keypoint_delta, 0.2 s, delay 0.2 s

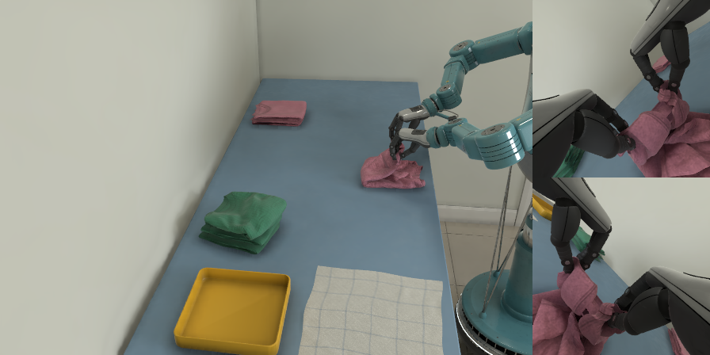R 405 852 1631, -42 90 -10, -89 -43 -14, 0, tips 15 38 125, 21 51 126, 5 50 127. L 386 852 1526, -36 90 24, 78 44 -45, 0, tips 16 -37 125, 21 -53 126, 2 -48 125. Base. Camera 966, -2 52 86, 100 4 0

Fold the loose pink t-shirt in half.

R509508499485494502486492502t505538480i497477488m500486492 L508507498487494501488492501t504463481i497525488m504511493 B500500500
